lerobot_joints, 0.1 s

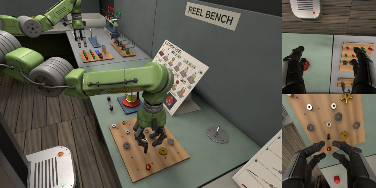R joints 33 25 33 46 133 130 118, 532 -490 111, 0 0 -100, 95 -31 0, 18, tips 19 -17 147, 18 17 147, -18 17 146, -18 -17 146. L joints 26 -19 83 53 109 161 -7, 444 372 199, 0 0 -100, -1 100 0, 126, tips 18 74 147, 18 -74 147, -18 -74 147, -18 74 147. Torso joints 776. Base. Camera 315 -826 588, 38 73 -57, 90 -42 6
{"right_j1.pos": 32.9, "right_j2.pos": 24.8, "right_j3.pos": 32.7, "right_j4.pos": 45.7, "right_j5.pos": 133.1, "right_j6.pos": 129.8, "right_j7.pos": 118.4, "right_grip.pos": 14, "right_thumb_x.pos": 18.8, "right_thumb_y.pos": -17.1, "right_thumb_z.pos": 146.5, "right_index_x.pos": 18.4, "right_index_y.pos": 17.0, "right_index_z.pos": 146.5, "right_middle_x.pos": -18.4, "right_middle_y.pos": 17.5, "right_middle_z.pos": 146.3, "right_ring_x.pos": -18.4, "right_ring_y.pos": -17.1, "right_ring_z.pos": 146.4, "left_j1.pos": 25.9, "left_j2.pos": -18.5, "left_j3.pos": 82.9, "left_j4.pos": 53.2, "left_j5.pos": 108.7, "left_j6.pos": 161.1, "left_j7.pos": -6.6, "left_grip.pos": 100, "left_thumb_x.pos": 18.4, "left_thumb_y.pos": 74.0, "left_thumb_z.pos": 146.6, "left_index_x.pos": 18.4, "left_index_y.pos": -74.1, "left_index_z.pos": 146.5, "left_middle_x.pos": -18.4, "left_middle_y.pos": -74.1, "left_middle_z.pos": 146.5, "left_ring_x.pos": -18.4, "left_ring_y.pos": 74.1, "left_ring_z.pos": 146.5, "t1.pos": 776.0, "forward.pos": 0.0, "left.pos": 0.0, "turn_left.pos": 0.0}

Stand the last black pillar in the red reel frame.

{"right_j1.pos": 32.8, "right_j2.pos": 25.5, "right_j3.pos": 29.4, "right_j4.pos": 45.9, "right_j5.pos": 135.5, "right_j6.pos": 125.9, "right_j7.pos": 120.9, "right_grip.pos": 14, "right_thumb_x.pos": 18.8, "right_thumb_y.pos": -16.7, "right_thumb_z.pos": 146.5, "right_index_x.pos": 18.4, "right_index_y.pos": 16.8, "right_index_z.pos": 146.5, "right_middle_x.pos": -18.4, "right_middle_y.pos": 17.6, "right_middle_z.pos": 146.2, "right_ring_x.pos": -18.4, "right_ring_y.pos": -17.4, "right_ring_z.pos": 146.5, "left_j1.pos": 25.9, "left_j2.pos": -18.5, "left_j3.pos": 82.9, "left_j4.pos": 53.2, "left_j5.pos": 108.7, "left_j6.pos": 161.1, "left_j7.pos": -6.6, "left_grip.pos": 100, "left_thumb_x.pos": 18.4, "left_thumb_y.pos": 74.0, "left_thumb_z.pos": 146.6, "left_index_x.pos": 18.4, "left_index_y.pos": -74.1, "left_index_z.pos": 146.5, "left_middle_x.pos": -18.4, "left_middle_y.pos": -74.1, "left_middle_z.pos": 146.5, "left_ring_x.pos": -18.4, "left_ring_y.pos": 74.1, "left_ring_z.pos": 146.5, "t1.pos": 776.0, "forward.pos": 0.0, "left.pos": 0.0, "turn_left.pos": 0.0}
